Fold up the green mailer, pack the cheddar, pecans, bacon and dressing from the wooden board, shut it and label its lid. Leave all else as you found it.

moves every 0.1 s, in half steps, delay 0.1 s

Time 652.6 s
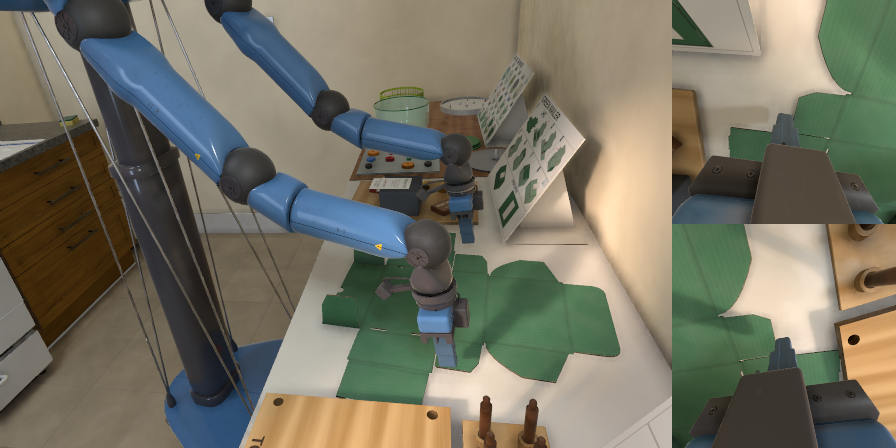C529 R532652393515599495470500405000e454571431 L564653491515599495469500405000e487573531

R505528506 L499528490
R504512514 L494512485
R500500516500500498500 L490500487
R492494515 L486494498
R472496519 L469494508
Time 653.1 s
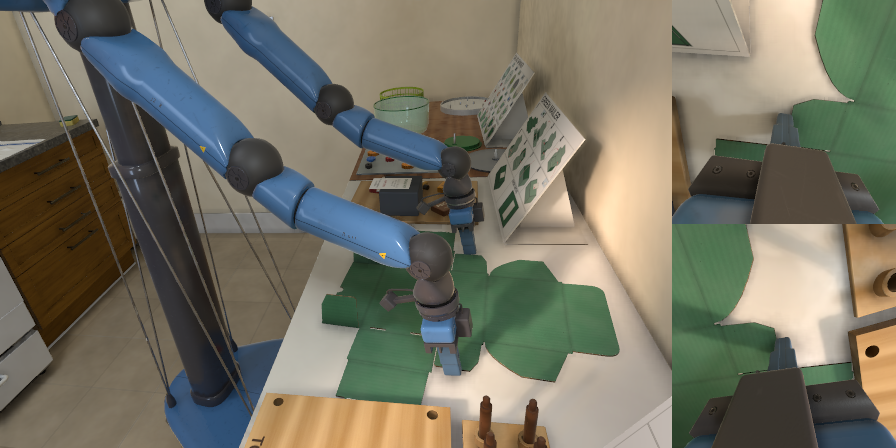C529 R533657395516599494470499405000e457568430 L563658489517598495469500405000e490569528

R451498530 L446496518
R434500538 L430500526
R430498540 L427498528
R430500538 L427498528
R432502538 L428500526
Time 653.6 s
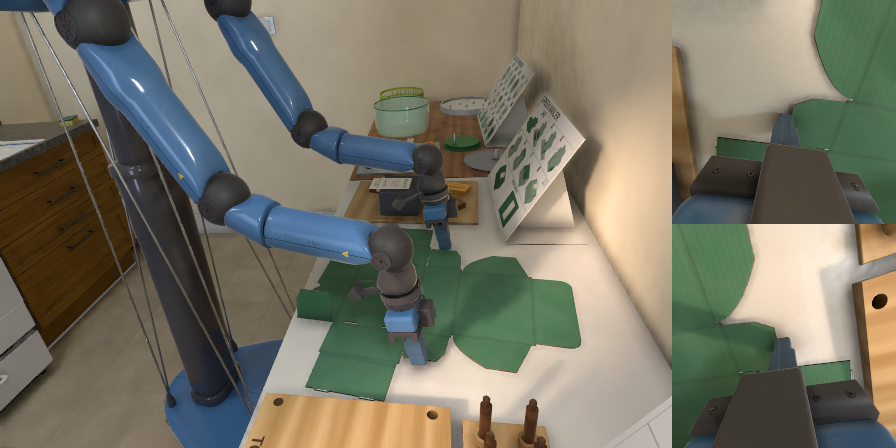C529 R518656402517598494470499405000e439585439 L548657496517598495469501405000e472585537

R447498530 L444498520
R476488519 L473488507
R497478510504500500500 L491476495496500502500
R505470511508498499500 L497468488492500505500
R506466515510498499500 L494464483491502505500
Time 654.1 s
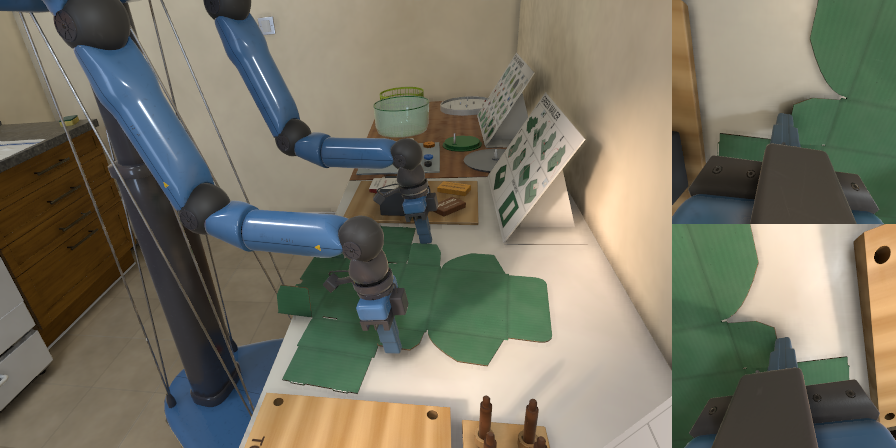C529 R509653407517598495470500405000e427591444 L539653499517598494469499405000e461591543

R506464521510498497500 L492464479490502503500
R507466527512498497500 L489466473488502503500
R510468535516498496500 L488468467485502506500
R512476539517498494500 L488476461483502506500
R513488541517498494500 L487488459485504506500
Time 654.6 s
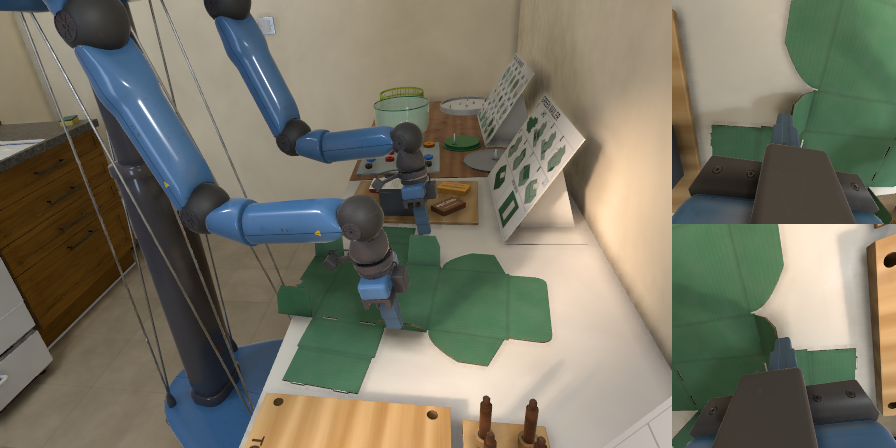C529 R512643414520598505472511405000e428591444 L537644493513598483468488406000e461591543

R513500543514498496500 L485500457488504503500
R513510543508498499500 L487506459492502503500
R513518543504498500500 L488512461494500503500
R513528547 L487520459
R515536545502500500500 L487526459
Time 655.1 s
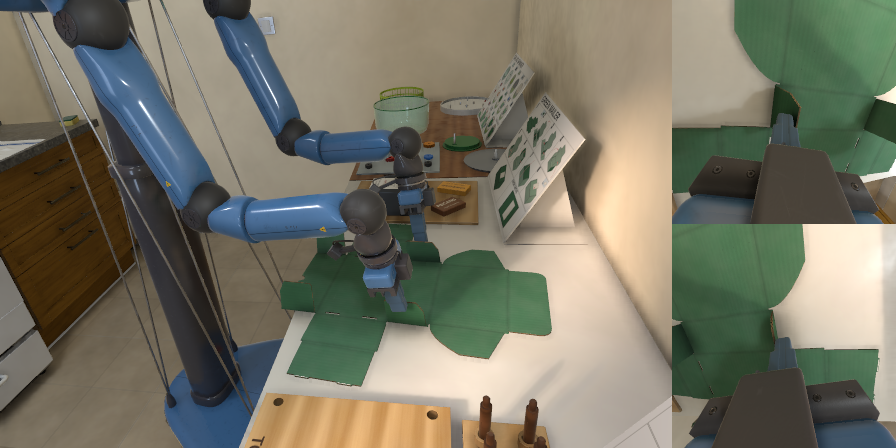C529 R515644425522597514474520406000e428591446 L533645482510596475467479408000e462590541

R514530537 L490530465
R509530529 L491530471
R506530521 L492530479
R504528514 L494526487
R501524510 L497522492
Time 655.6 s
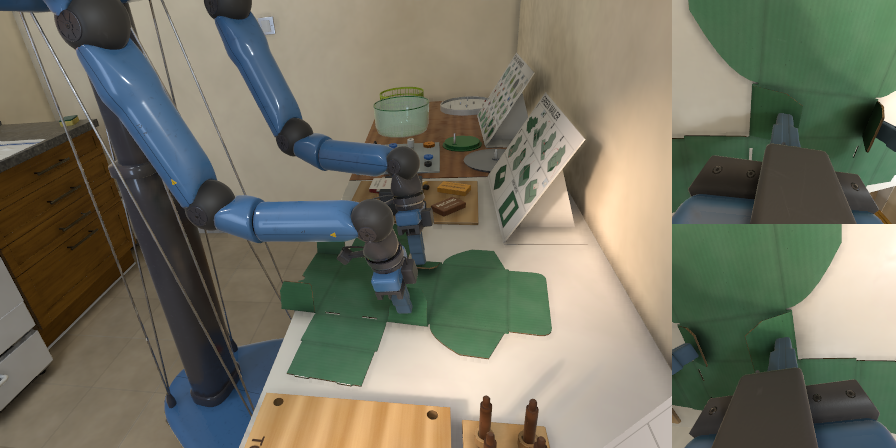C529 R518652433522596514474520406000e429591448 L531652474510596475467479408000e462589537

R501516506 L500514496
L500506498
hold
hold
R503494508
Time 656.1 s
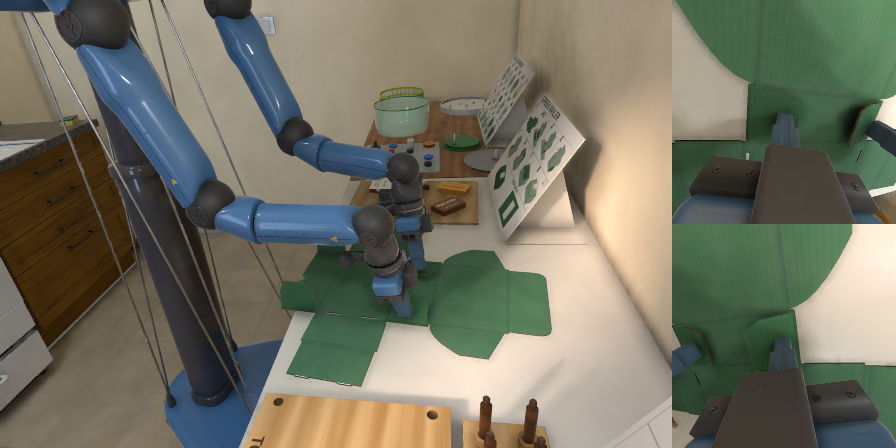C529 R518655434522596514474520406000e429591449 L531655473510596475467479408000e463589536

R506490517
R506498521
R504508518
R503508510
hold
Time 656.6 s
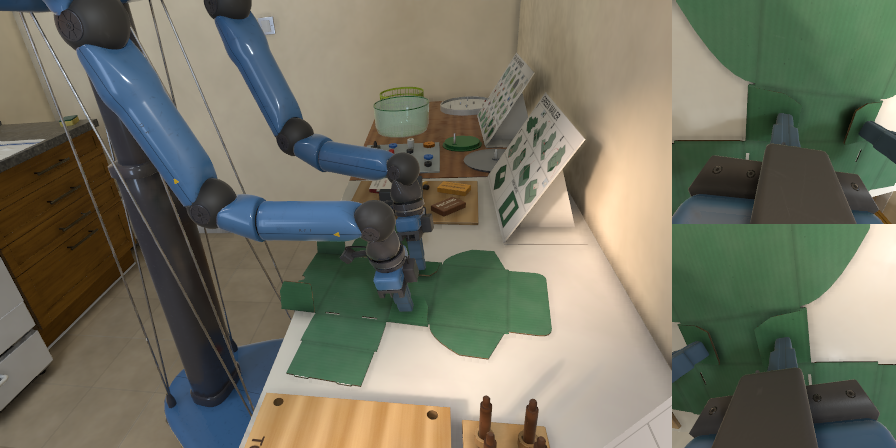C529 R519655438522596514474520406000e429591450 L531655473510596475467479408000e463589536

hold
hold
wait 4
R500446500500498500500 L500448500
R496392504498492498540 L500396500502506500540
R475390529488470497540 L501396508504530496540
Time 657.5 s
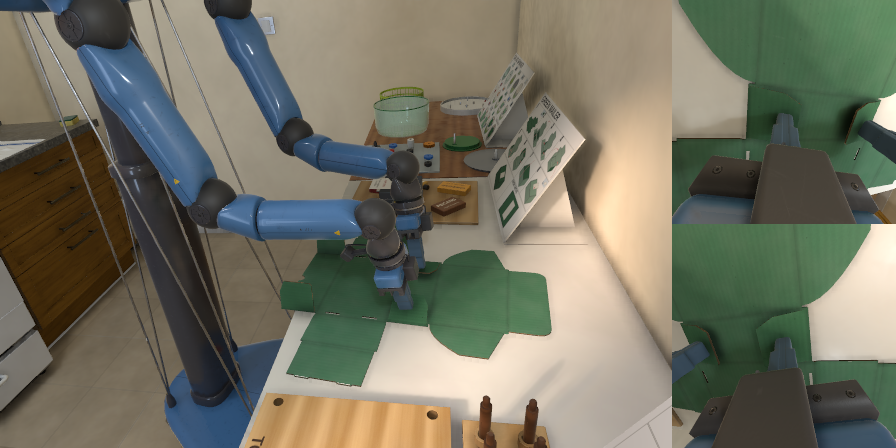C529 R519654438522596515474520406000e429591450 L531654473509596475467479408000e462589537

R450418558477446496540 L502424518507558493540
R436452578469430495540 L505456524511576493540
R429482586465420494540 L505480526513584492540
R427496587465416494528 L507494525513586492540
R427498587465416496500 L507500525515588492540
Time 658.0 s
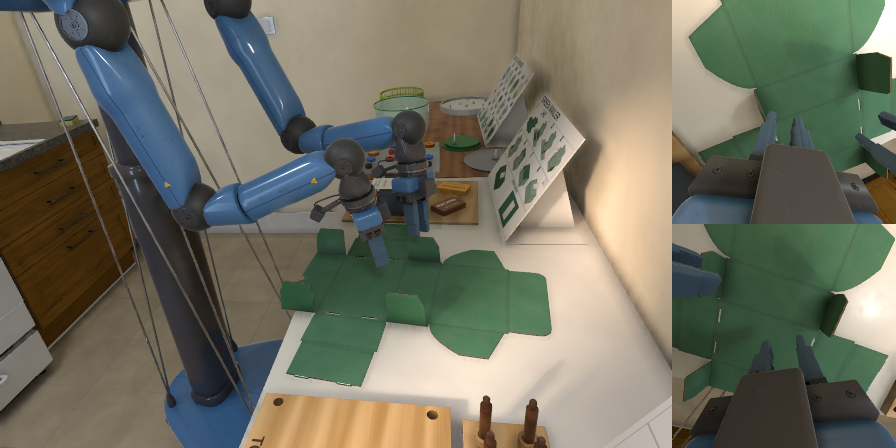C529 R508632451522597505517502402035e416596457 L531634476504597478428487432023e466587536

R427498589463416496500 L507506525515588492540
R427500587465418494500 L507514525513586492535
R421514583471426493500 L507538525511578493500
R412534576475438497500 L506556521509566493500
R410558558484462498500 L503540512506538495500
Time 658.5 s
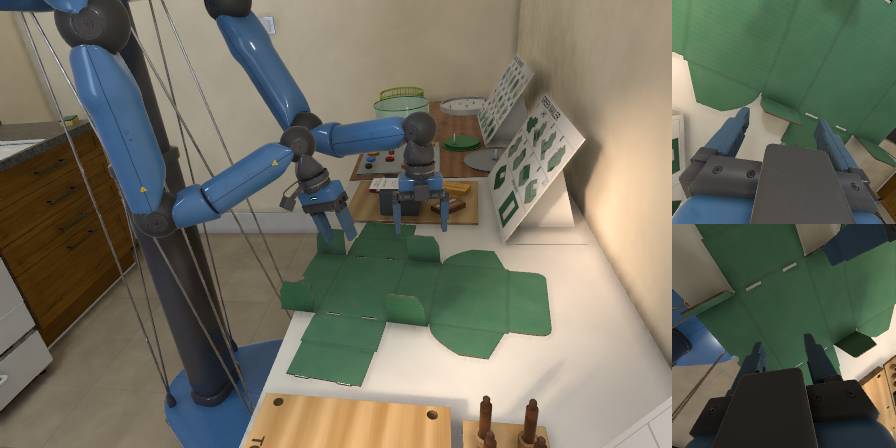C529 R486633477530595491583469454056e395598458 L534638484498600492401499513094e470585534

R416572540494484499500 L502512502502512498500
R448550518
R482518504
hold
hold
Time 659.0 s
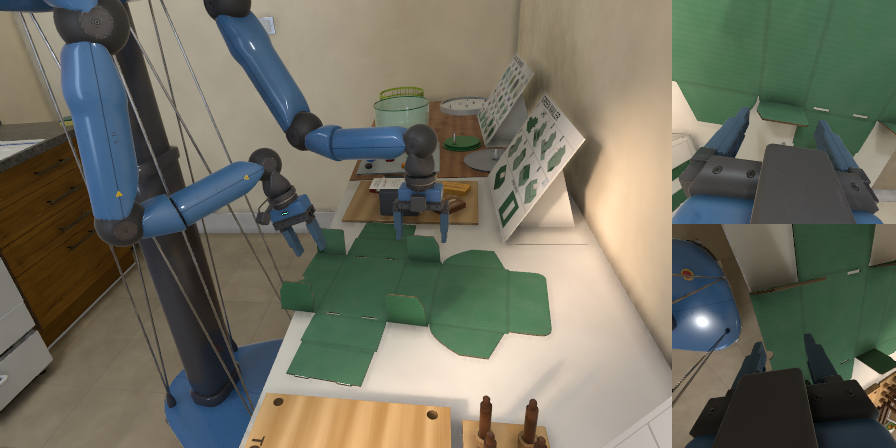C529 R469645486533594489590465472056e382596450 L534643485498600495405500530094e470585534

hold
L498500500
R498500500 L496500500
R498500502 L496498500
hold
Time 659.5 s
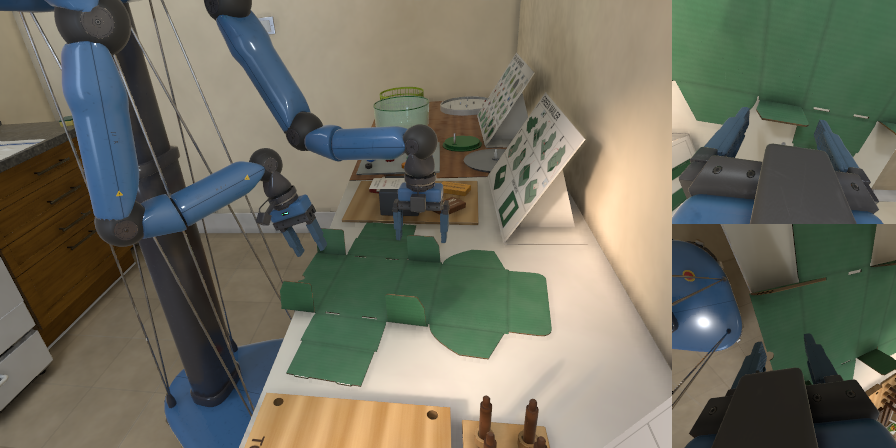C529 R469645487533594490590465472056e382596450 L534643486498600495405500530094e469585534

hold
hold
R500520500 L500524500
R500540500 L500550500
R500546500 L502558500
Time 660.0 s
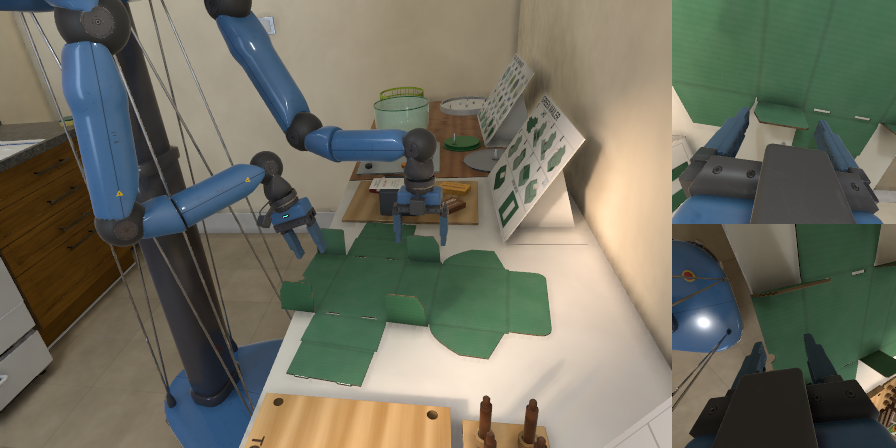C529 R469648487533594490590466472056e382596450 L534647486498600495405500530094e469585534

R500544500 L502552500
R502538500 L498538500
R506528497 L494520503
R512512497 L492510503
R516498496 L492504503
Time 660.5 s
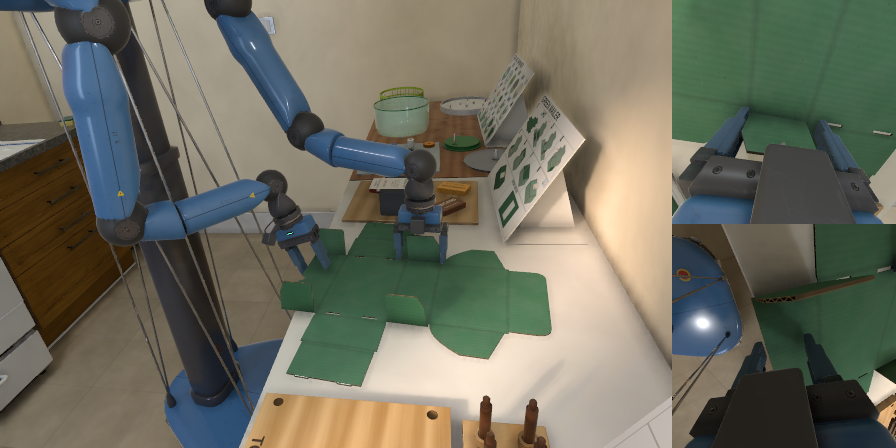C529 R470658486533594489590466472056e383596450 L533657486498600495405500530094e470585534

R514490496 L492502501
R514480496
R514470498
R516466498
R520464498502502498500
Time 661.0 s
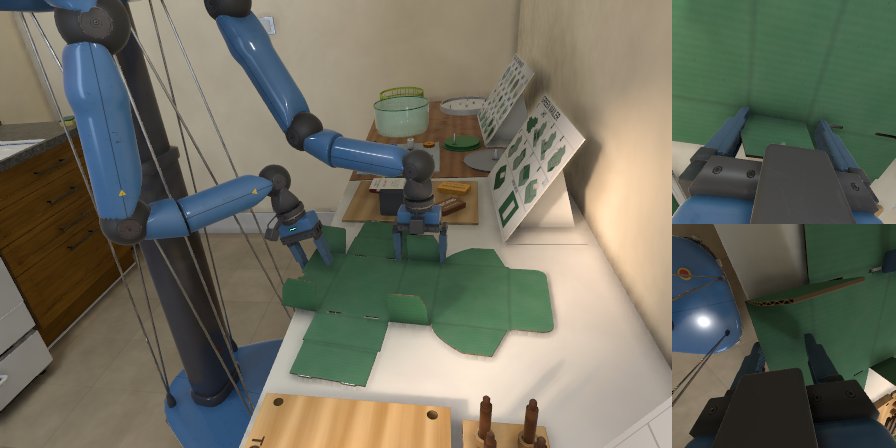C529 R471654485531594490590467472057e384597452 L533657486500600495404501529094e469585534

R524462497502502500500
R530460497506500501500
R538462494510498501500 L488506503
R544466493510498501500
R541474491511500505500
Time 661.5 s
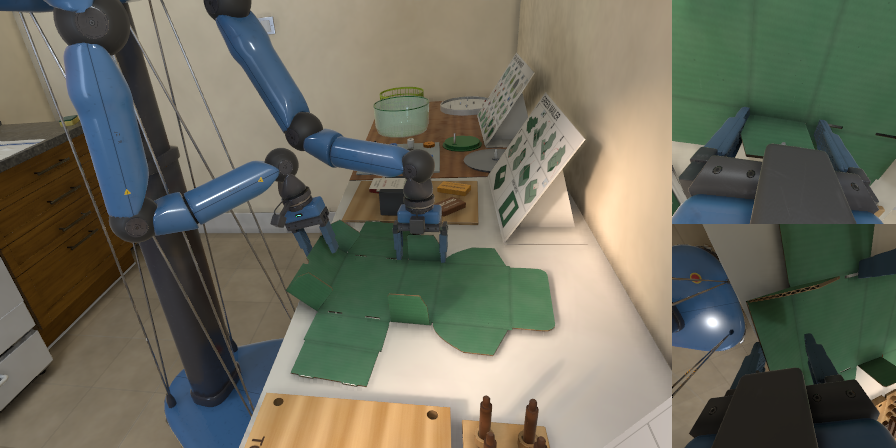C529 R476645484527596496592473472057e387597455 L534657486500600495404502529094e469585534

R539480492515500508500
R537484492517498510500
R535490492515498512500
R533496490513500513500
R527500493511500511500
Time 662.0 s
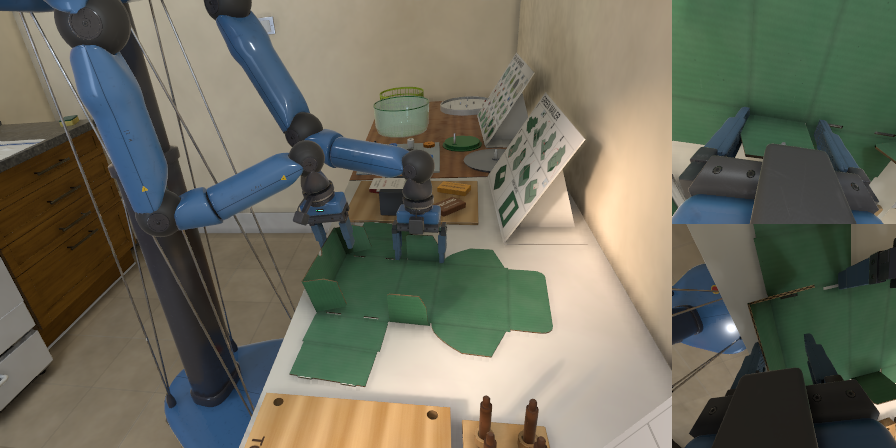C529 R486641482516598510595487471056e398598459 L533657486499600495404501529094e469585534

R520502496509500511460
R506502499505500508460
R492500501502500504460
R482500502500502504500
R482502502500502504500
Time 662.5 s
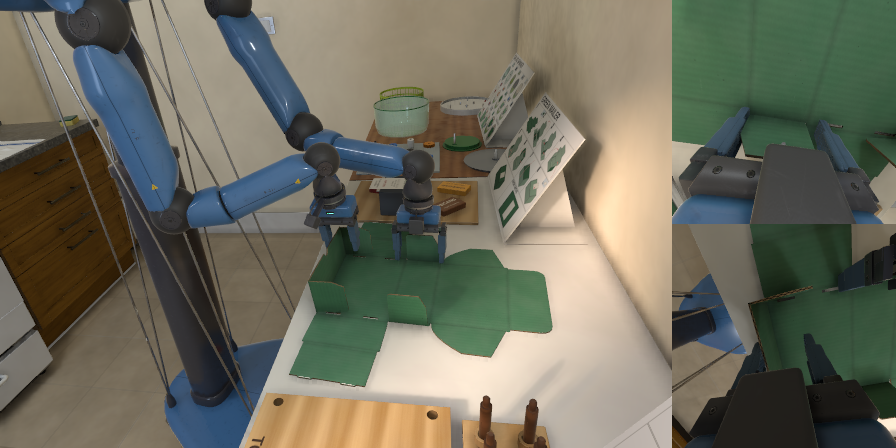C529 R488641482509598516595496470048e405597460 L533657486499600495404500529094e469585534

R482502502502500504460
R484500502502500504500
R492500501
hold
hold
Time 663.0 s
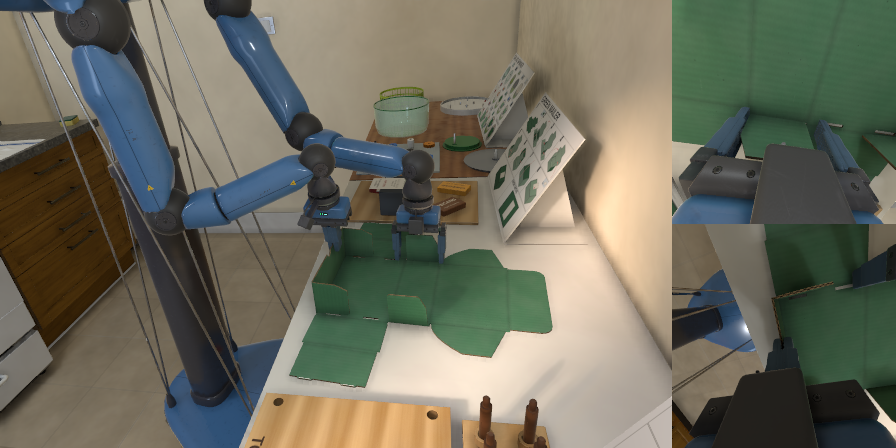C529 R483642482505598517596500471002e403598460 L533657486499600495404500530094e469585534

hold
hold
L489478507500498502500
L479456512500496502500
L475454513
R504498498498506498500 L473462509
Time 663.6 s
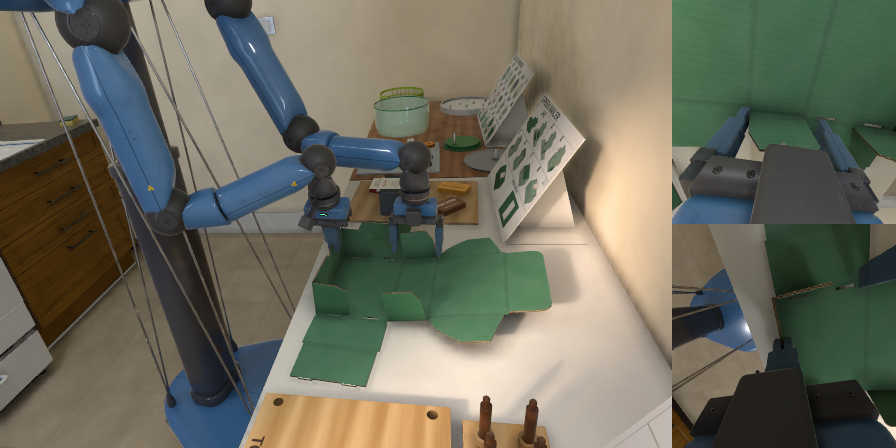C529 R483642482504598518596501472002e403598460 L531651487499600494404501528094e467587536

L471470507502500502500
R508498497 L469478508
L465482510
L463484510
L459486513
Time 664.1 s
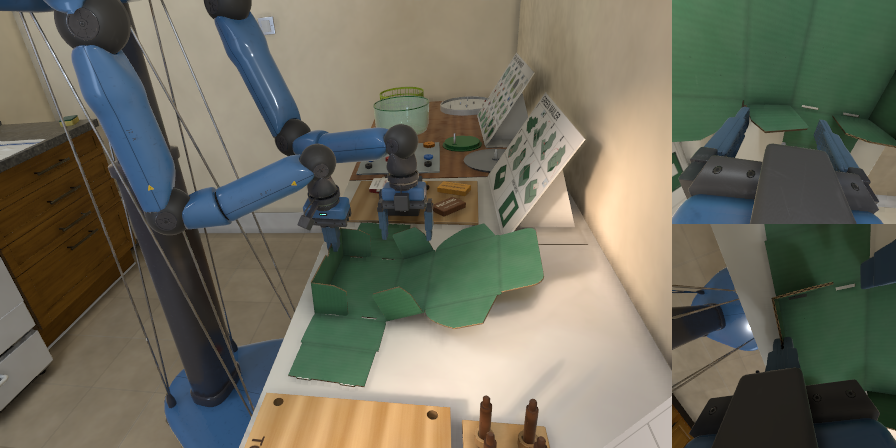C529 R483642483503598518596502472002e403598460 L525642488501600494404503527094e461590539

L455492513
L455496513
L455502513
L457506513
L457510513
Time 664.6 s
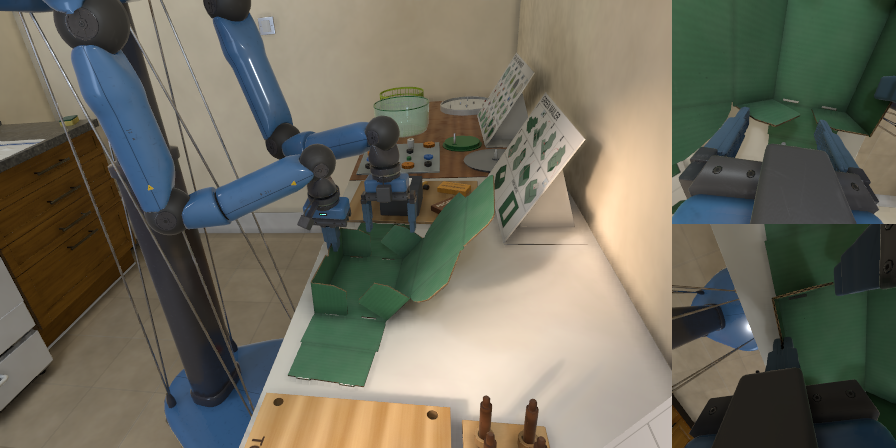C529 R483642483503598518596502472002e403598460 L516638491502600494404504527094e454593543

L459514511
L463516510
L467518510
L471518509
L483516506
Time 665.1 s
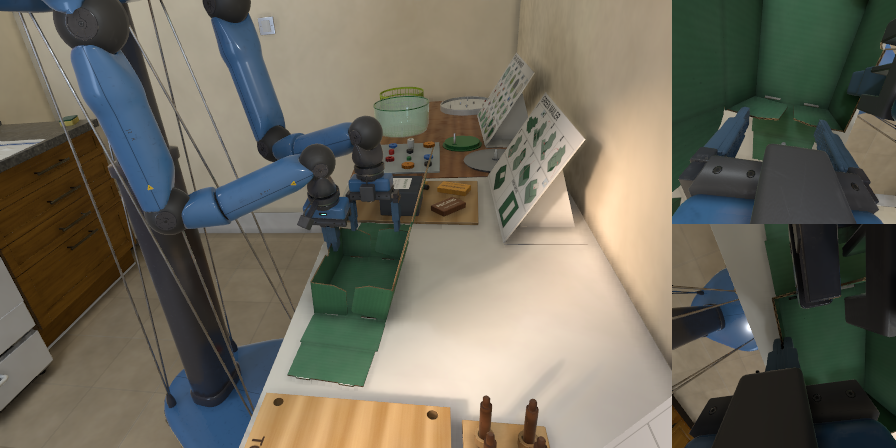C529 R483642483504598517596501472002e403598460 L507638493502600494404504528094e448595547

L490514503
hold
hold
L492516503503500506488
L490518503
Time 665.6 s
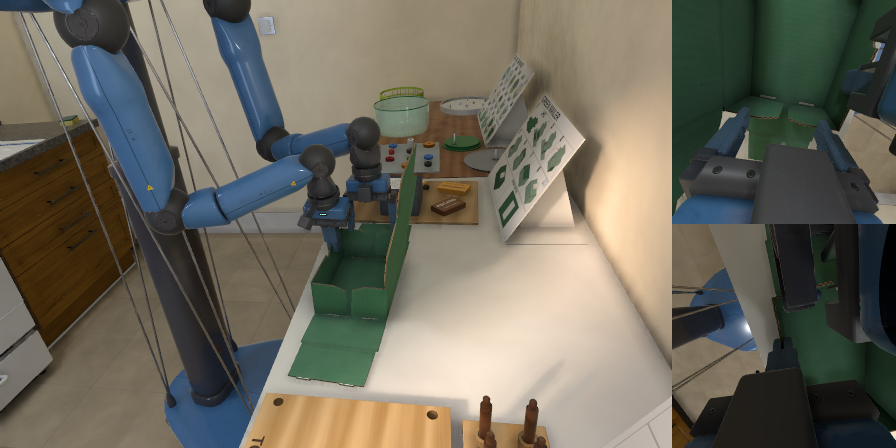C529 R483642483504598517596501472002e403598460 L506638493501600494404503528094e447596548

L487518506
R508496497498504498534 L485520506
hold
hold
hold
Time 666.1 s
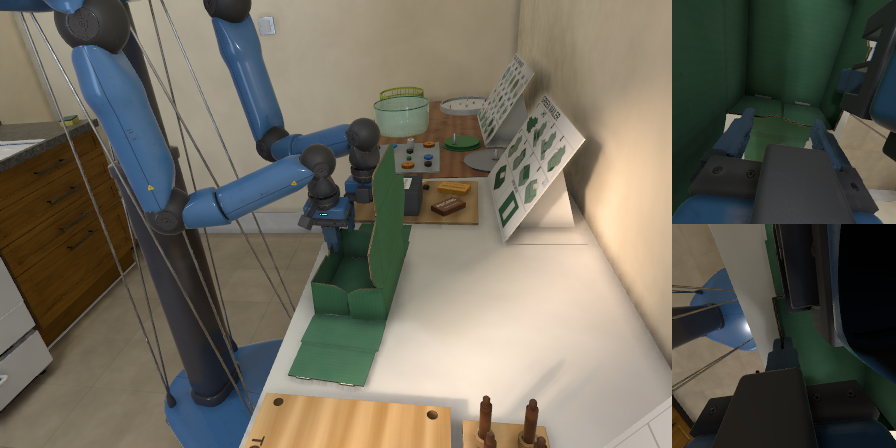C529 R483642483504598517596501472003e403598460 L505639494498600495404500528082e446596548

R504498498500504498500
hold
R500494498500502500463
R498458484498508502500
R496426462498520502500
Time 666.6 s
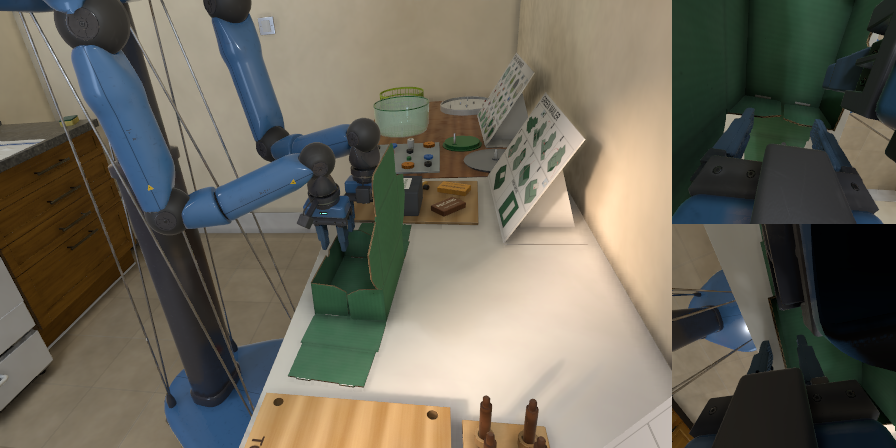C529 R483640482505599516595500469036e403598460 L505639494498600495404500528082e446596548

R490442425499538506500
R482478391497552508500
R480496377495558507500
R480500375494560505500
R482502375494562505500
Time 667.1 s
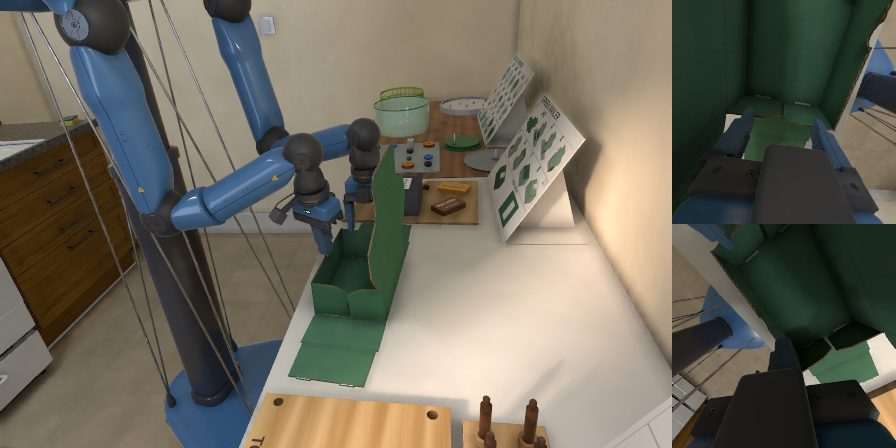C529 R480630460506599512578503437000e401598458 L505639494498600495404500528082e446596548

R484502375494564505500
R488498375494564505500
R492496374494564505500
R494496374494564505500
R496498374493564507500
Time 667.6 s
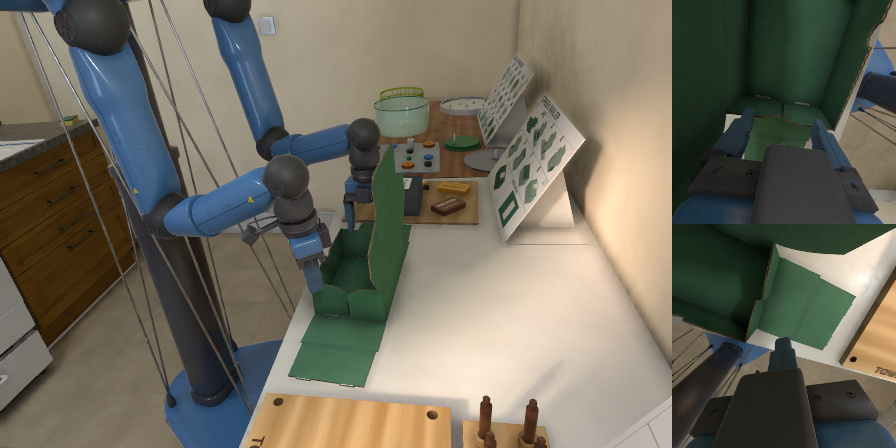C529 R476629422508600504522502403000e404597455 L505639494498600495404500528082e446596548

R498510375497562510500
R499528385499556512500
R502564413499540510500
R506588445498522504500
R503562473
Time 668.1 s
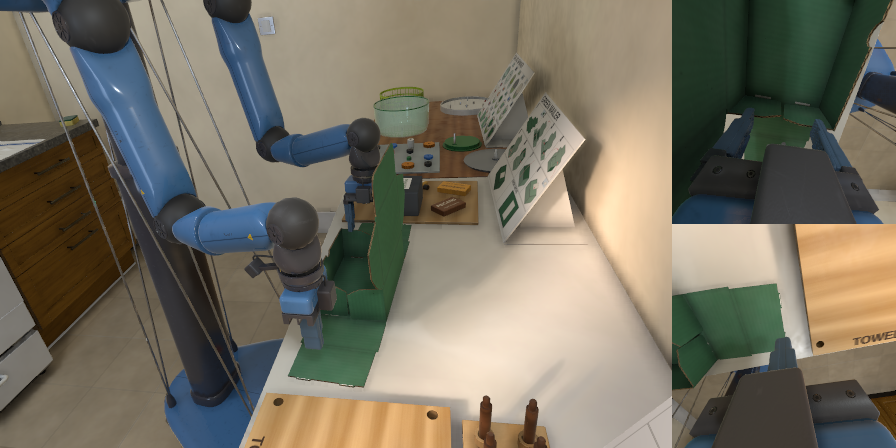C529 R476639394500600501475501403000e415595444 L505639494498600495404500528082e446596548

R503522492498502500500
hold
hold
R500500500
hold
R500524500
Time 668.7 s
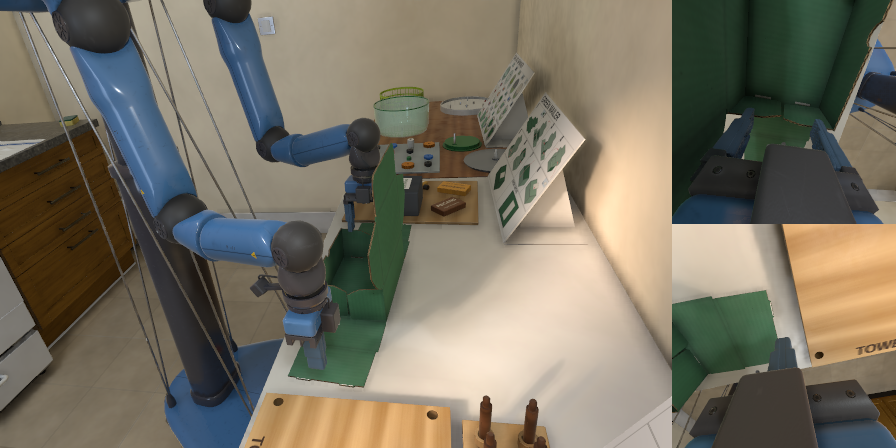C529 R476644392500600500473500404000e415594443 L505639494498600495404500528082e446596548

R502566500
R500576502
R500548502
R502522504
R505506508
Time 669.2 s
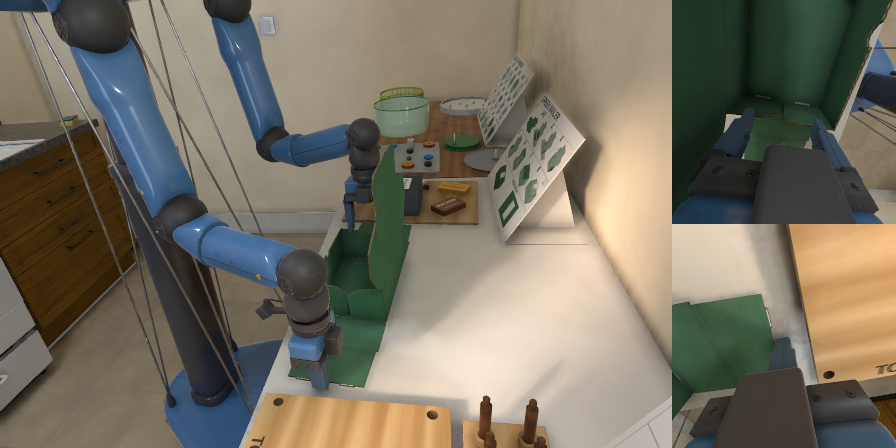C529 R476657392499600500473500404000e415594443 L505639494498600495404500528082e446596548

R503500512
R503500512
R503498512
R503490510
R501482510
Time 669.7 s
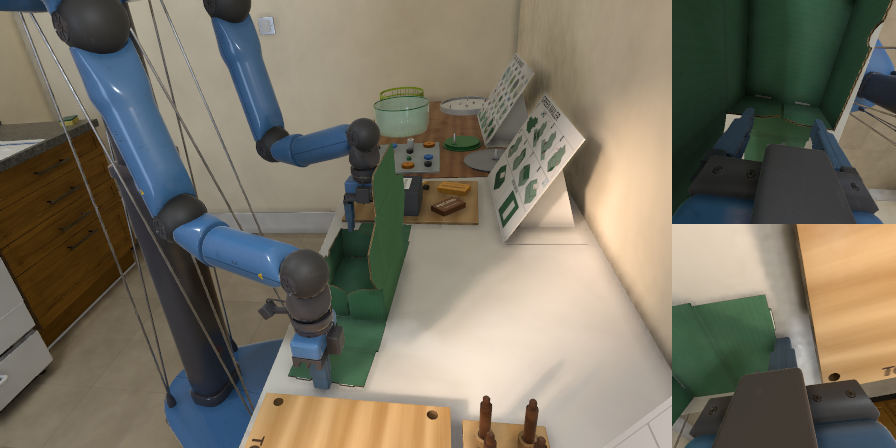C529 R477658394500600499473499404000e415595444 L505639494498600495404500527082e446596548

R501476512
R504470514
R504466516
R504464522
R507464525
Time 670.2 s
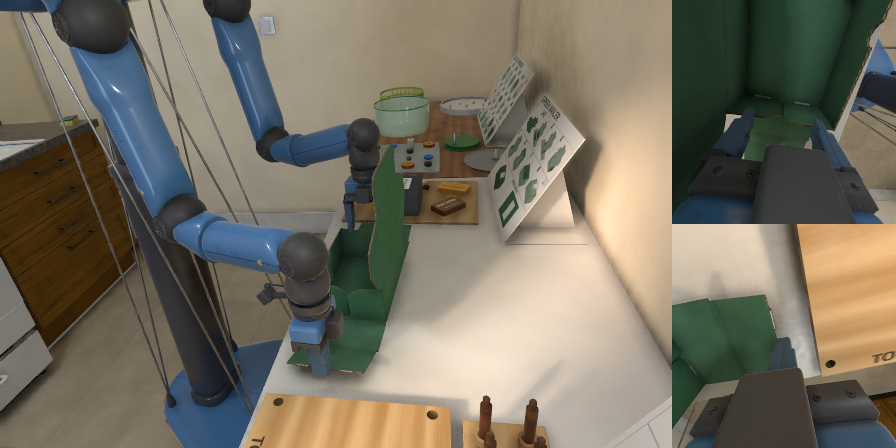C529 R477651395500600499473499404000e414595445 L504639494499600495404500527082e446596548

R507468529
R510470533
R510478539
R511490543
R513484547503500494500
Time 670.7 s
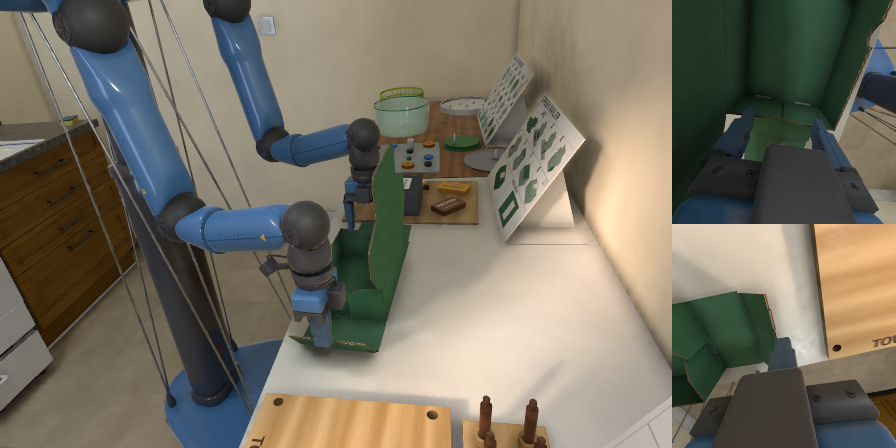C529 R479641401500600499473499404000e414595447 L504639494498600495404500527082e446596548

R514466551506498483500
R514450551509498475540
R516444551511498471540
R516452553511498473540
R518464556509496477540
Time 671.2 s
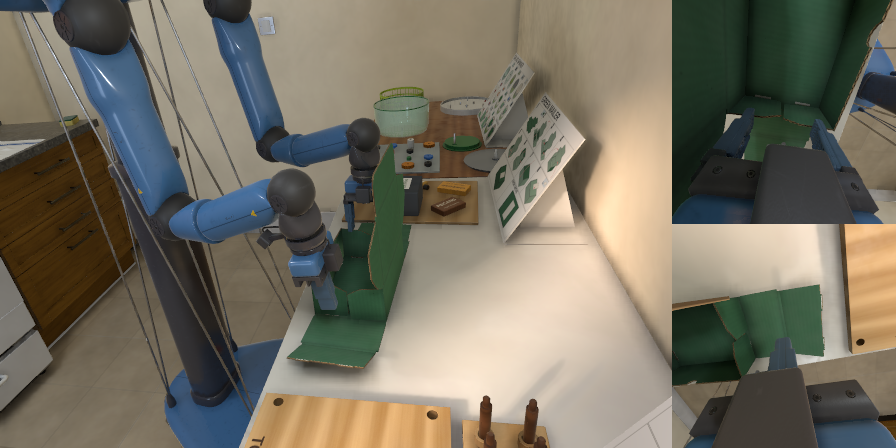C529 R482631414514599503474507404000e408597452 L504639494498600495404500527082e446596548

R519476560508496481540
R521488560503498488540
R519500560497502494540
R519508558492504499532
R516520555488504499500
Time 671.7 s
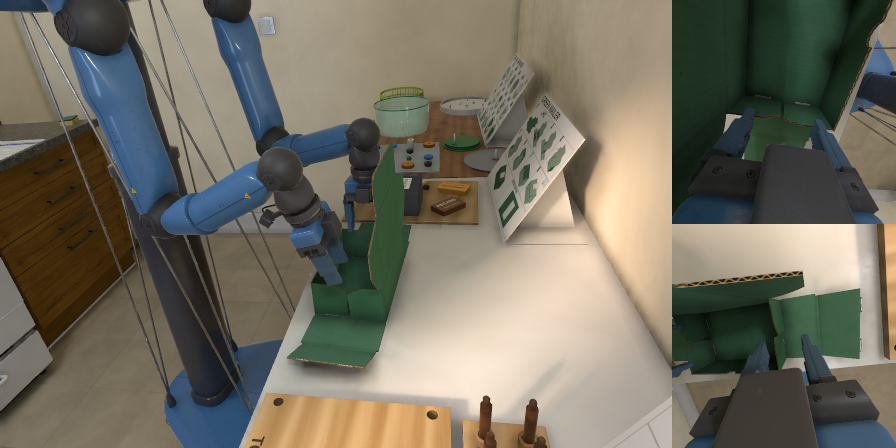C529 R488624432531595508478515404055e401598457 L504639494498600495404500527082e446596548

R514528551484504500500
R508542539484504500500
R506554521486504500500
R503560508490504499494
R500560498
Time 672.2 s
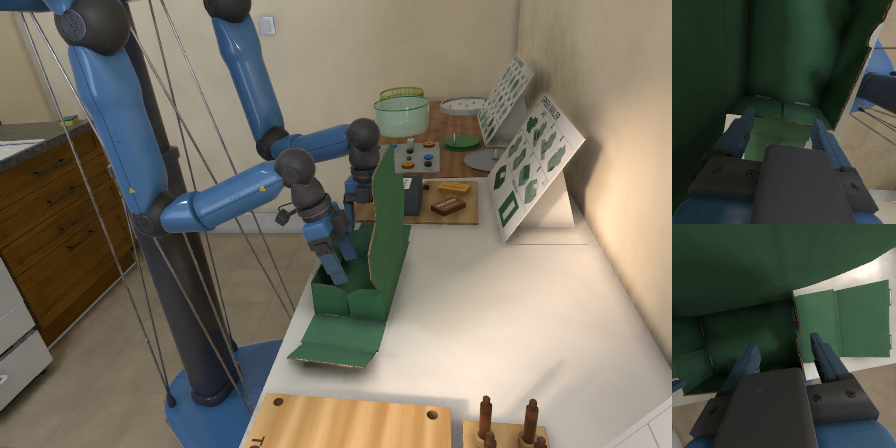C529 R491632443531595494474503404073e396598459 L504639494498600495404500527082e446596548

R499556494500500500485
R500550496
R499544494500500500479
R497540490
R497534488500500500491
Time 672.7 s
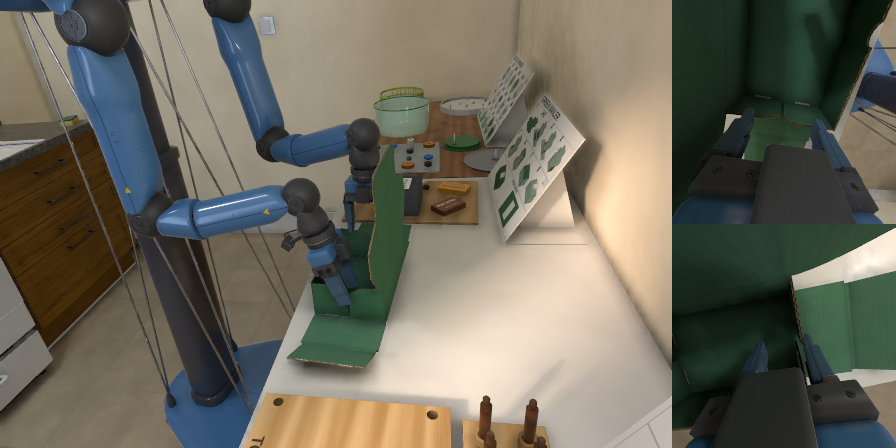C529 R491648443531595491473500404045e394598459 L504639494498600495404500527082e446596548

R499524488
R499512488
R496502482
R494498481
R496496482
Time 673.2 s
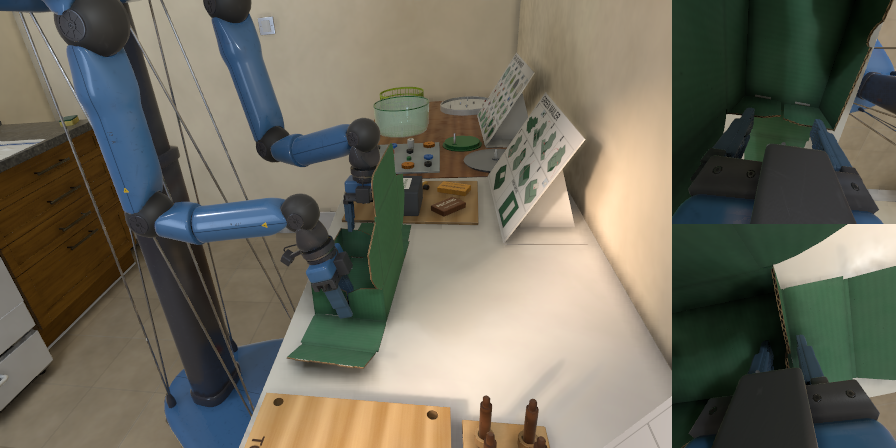C529 R489654439531595491473500404036e393598460 L504639494498600495404500527082e446596548

R499496488500500500464
R502498496
R502500502
R502500504
hold
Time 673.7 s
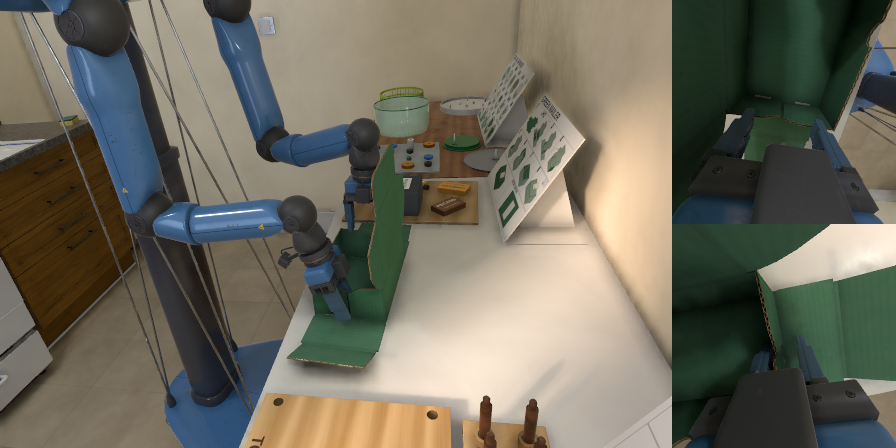C529 R489653437531595491473500404036e393598460 L504639494498600495404500527082e446596548

hold
hold
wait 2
R500500500500498500524
hold
hold
